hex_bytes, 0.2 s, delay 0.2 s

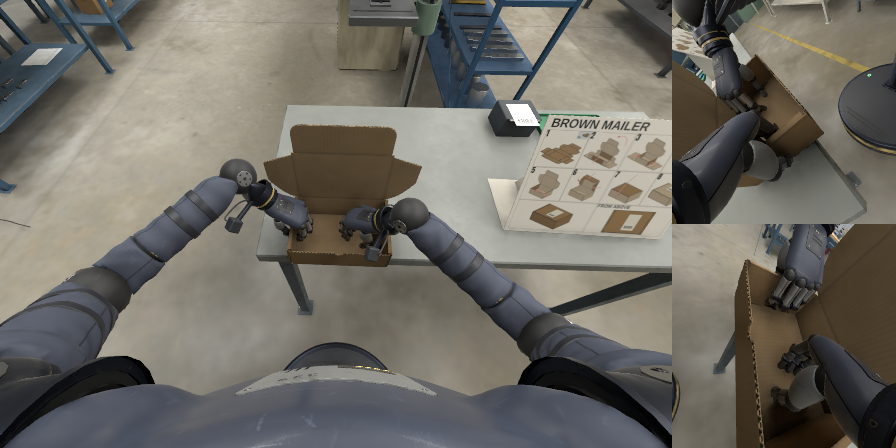R 52 623 329, 0 100 0, -80 0 60, 29, tips 15 24 125, 21 68 125, 4 69 125, -12 70 122, -27 72 109. L -111 611 336, -5 100 0, -99 -5 15, 4, tips 15 -39 122, 19 -58 125, 4 -57 123, -12 -60 120, -28 -57 110. Base. Head 0 59. Camera 1440, 0 85 52, 100 0 0

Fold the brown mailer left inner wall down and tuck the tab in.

6E68C27FC8087F1722B2480080080080080080080080080080080080080080080072E80E8017EC809736FFF8047E98048008008008088107FA80080D8007FF819800800800800800800
